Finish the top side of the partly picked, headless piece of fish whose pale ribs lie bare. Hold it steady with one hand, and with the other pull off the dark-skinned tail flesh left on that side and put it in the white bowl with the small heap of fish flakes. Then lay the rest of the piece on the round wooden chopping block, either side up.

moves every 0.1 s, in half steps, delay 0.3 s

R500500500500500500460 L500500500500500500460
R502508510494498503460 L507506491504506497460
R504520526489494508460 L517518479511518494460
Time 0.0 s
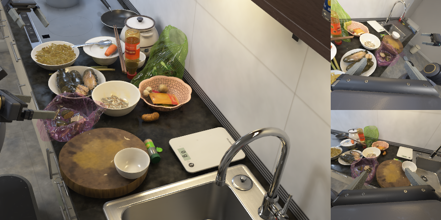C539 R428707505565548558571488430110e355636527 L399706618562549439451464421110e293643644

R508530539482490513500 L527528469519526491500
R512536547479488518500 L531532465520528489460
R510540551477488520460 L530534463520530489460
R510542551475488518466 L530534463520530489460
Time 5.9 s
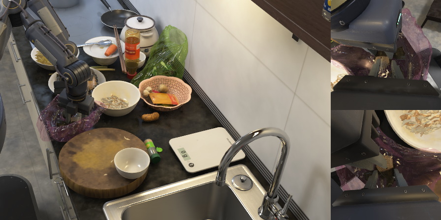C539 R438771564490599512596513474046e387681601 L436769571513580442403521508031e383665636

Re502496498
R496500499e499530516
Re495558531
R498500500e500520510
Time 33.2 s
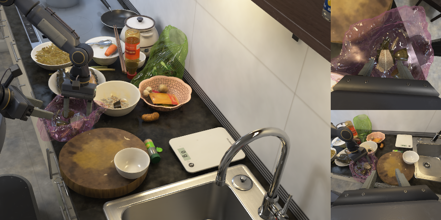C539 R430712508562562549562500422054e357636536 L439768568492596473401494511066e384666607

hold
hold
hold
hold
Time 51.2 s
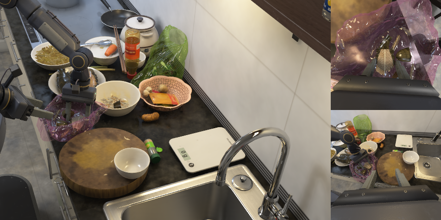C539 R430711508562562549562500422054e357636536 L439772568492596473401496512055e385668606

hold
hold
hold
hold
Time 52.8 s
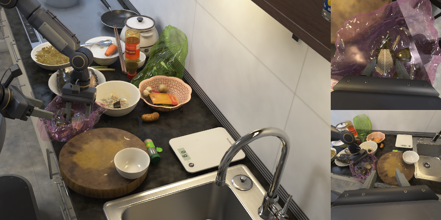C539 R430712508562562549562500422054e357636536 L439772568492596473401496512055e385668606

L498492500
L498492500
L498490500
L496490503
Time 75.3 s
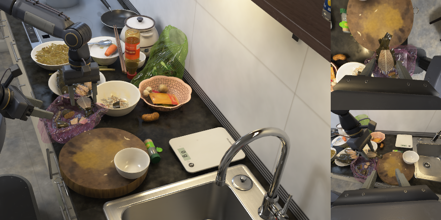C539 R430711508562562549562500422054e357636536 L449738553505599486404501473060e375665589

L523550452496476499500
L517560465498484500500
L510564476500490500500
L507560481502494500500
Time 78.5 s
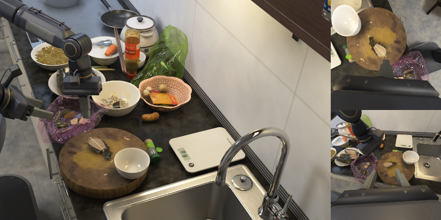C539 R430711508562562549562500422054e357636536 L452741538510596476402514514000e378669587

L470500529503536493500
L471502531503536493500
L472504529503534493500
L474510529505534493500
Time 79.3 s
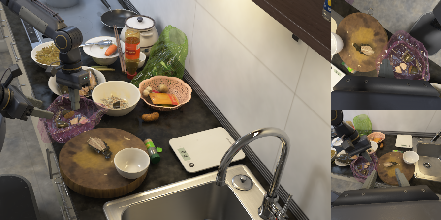C539 R430711508562562549562500422054e357636536 L442742549507597476422521559000e373658599

L486536514503536493500
L488546512503534493500
L489552510503534493500
L491554506503536493500
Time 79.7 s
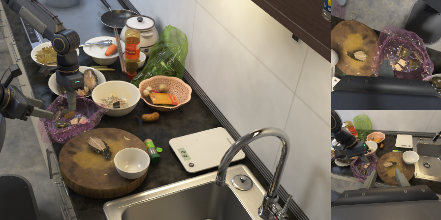C539 R430711508562562549562500422054e357636536 L439747553506597476441523578000e374657603

L493556507505534493500
L495548505503530493500
L495536505501522494500
L496518503501512496500
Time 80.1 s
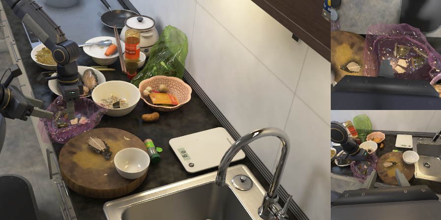C539 R430711508562562549562500422054e357636536 L437759555504597477468523592000e378660605

hold
L498498500
hold
hold
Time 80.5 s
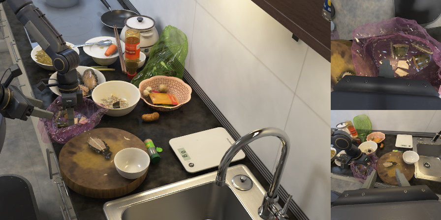C539 R430711508562562549562500422054e357636536 L436766556505597478482522596000e381663605

hold
L500510498498500500500
L502522498
L502526498
L500522498
L498518500
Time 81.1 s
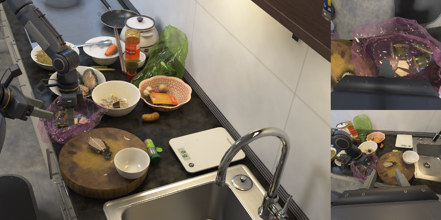C539 R430711508562562549562500422054e357636536 L436767556504597478482523596000e381664605

L497512505
L495506507
L493502509
L492498513
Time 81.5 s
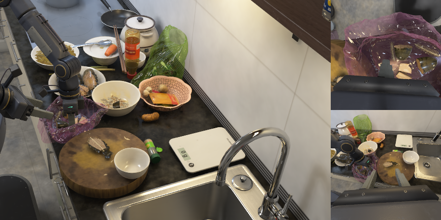C539 R430711508562562549562500422054e357636536 L437772555504597477482523596000e384667604

L492498513
L492498513
L492498511
L493498509
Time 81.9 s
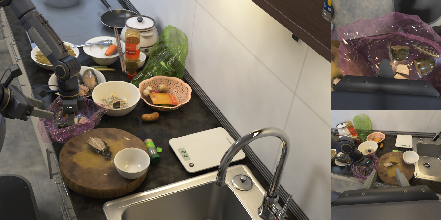C539 R430711508562562549562500422054e357636536 L436773557504597477482523596000e384667605

L495498507
L499490504
L500482502
L501474504506494501500
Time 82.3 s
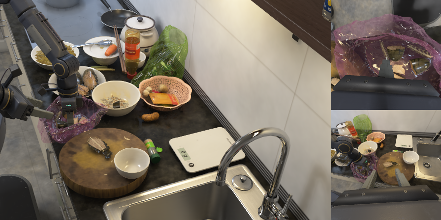C539 R430711508562562549562500422054e357636536 L435773559504597477482523596000e383665607

L500472512514488502540
L502480522518484501540
L505494532522482500540
L508502535524480500536e486504454
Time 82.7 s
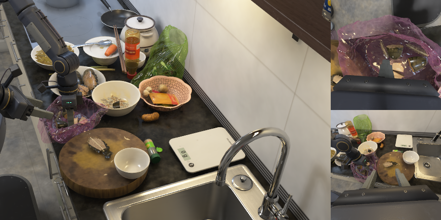C539 R430711508562562549562500422054e357636536 L435770560504598479480521596000e382664607

L505504532520482501500e491508459
L502504526512488502500
L501506518506494501500
L500504510
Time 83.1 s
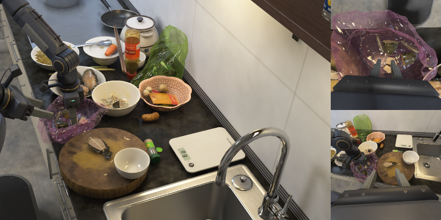C539 R430711508562562549562500422054e357636536 L437768566505600495468506594034e378663599

hold
hold
hold
hold
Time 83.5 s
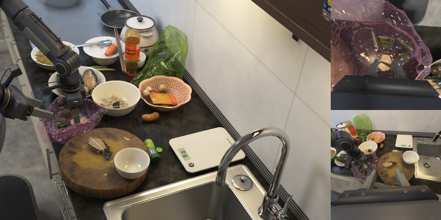C539 R430711508562562549562500422054e357636536 L437769569504600502462500593042e378664596

hold
hold
hold
hold
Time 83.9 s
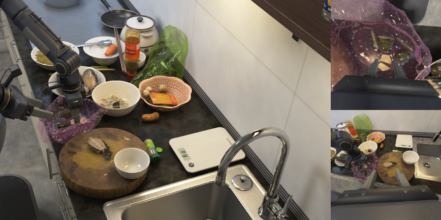C539 R430711508562562549562500422054e357636536 L437769570505600502462500593042e378664596

hold
hold
hold
hold
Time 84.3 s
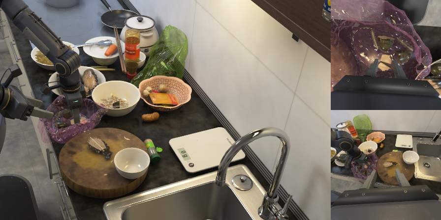C539 R430711508562562549562500422054e357636536 L437769570505600502462500593042e378664596

hold
hold
hold
hold
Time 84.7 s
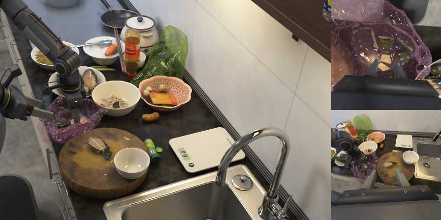C539 R430711508562562549562500422054e357636536 L437769570505600502462500593042e378664596

hold
hold
hold
hold
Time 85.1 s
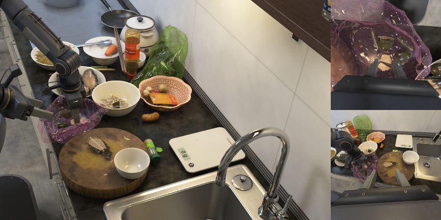C539 R430711508562562549562500422054e357636536 L437769570505600502462500593042e378664596

hold
L498506500
L498512498
L498514498
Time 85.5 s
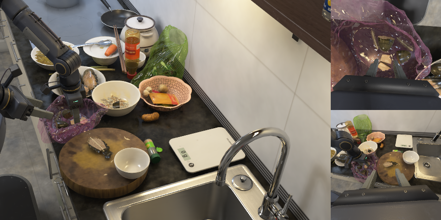C539 R430711508562562549562500422054e357636536 L437769570505600502462500593042e378664596

L498512500
L496510503
L496506501
L498502500
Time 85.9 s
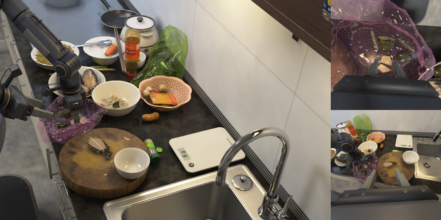C539 R430711508562562549562500422054e357636536 L437772569505600502462500593042e379665595

L498500500
L498500500500500498493
hold
hold
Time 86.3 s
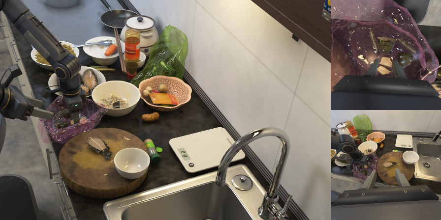C539 R430711508562562549562500422054e357636536 L437773569505600502462500593042e379666595

L498498502
hold
hold
hold
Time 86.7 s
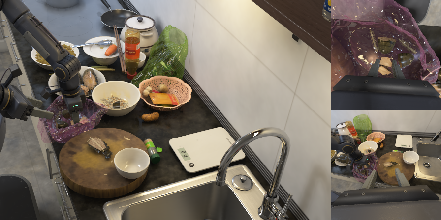C539 R430711508562562549562500422054e357636536 L437774569505600502462501593035e379666595

hold
hold
hold
hold
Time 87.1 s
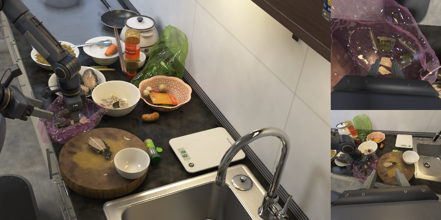C539 R430711508562562549562500422054e357636536 L437774569505600502462501593035e379666595

hold
hold
hold
hold
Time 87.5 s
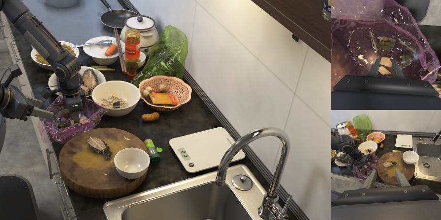C539 R430711508562562549562500422054e357636536 L437774569505600502462501593035e379666595

hold
hold
hold
L498498500500500500504
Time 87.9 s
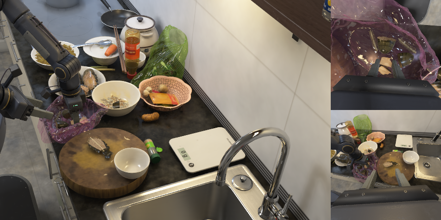C539 R430711508562562549562500422054e357636536 L437774569505600502462501593035e379666595

hold
hold
L498498500500500500497
L498498500500500500495
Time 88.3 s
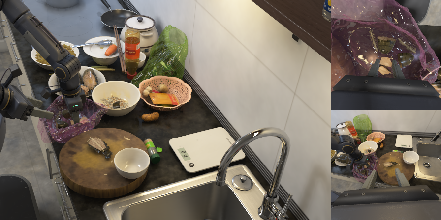C539 R430711508562562549562500422054e357636536 L437774569505600502462500593035e379666595

hold
hold
hold
hold
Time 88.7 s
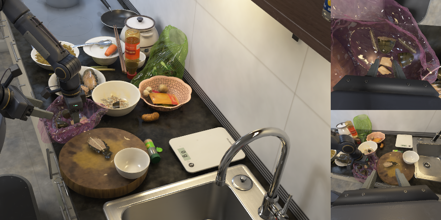C539 R430711508562562549562500422054e357636536 L437773569505600502462500593034e379666595

hold
L498496502
L498494502
L496490501
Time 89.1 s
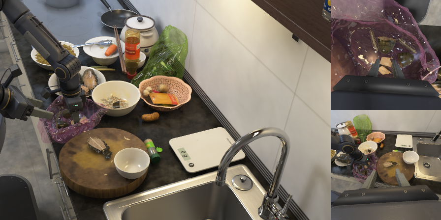C539 R430711508562562549562500422054e357636536 L437773569505600502462500593035e379666595

L496486501
L498478500
L498474500
L498472500
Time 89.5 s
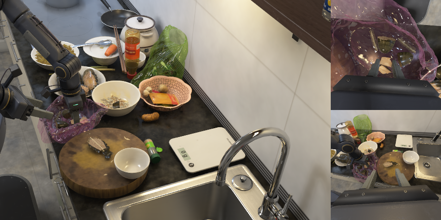C539 R430711508562562549562500422054e357636536 L437773569505600502462500593035e379665595

L498476500
L498484500
hold
hold
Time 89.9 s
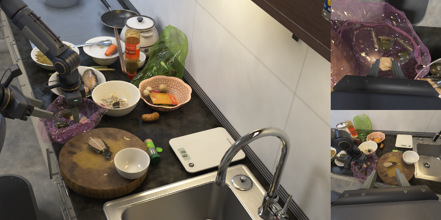C539 R430711508562562549562500422054e357636536 L437768569505600502462500593035e377663596

hold
hold
hold
hold
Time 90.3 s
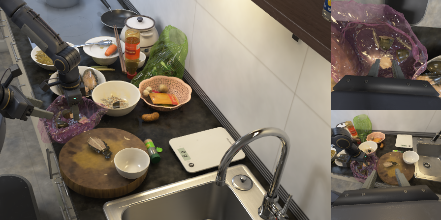C539 R430711508562562549562500422054e357636536 L437766569505600502462500593035e376662596

hold
hold
hold
hold
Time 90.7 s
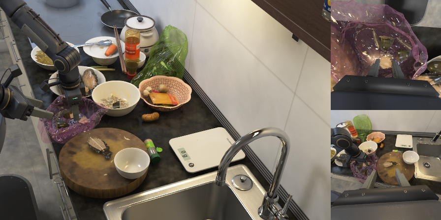C539 R430711508562562549562500422054e357636536 L437766569505600502462500593035e376662596

hold
hold
hold
hold
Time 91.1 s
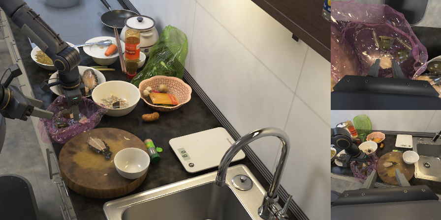C539 R430711508562562549562500422054e357636536 L437766569505600502462500593035e376662596

hold
hold
hold
hold
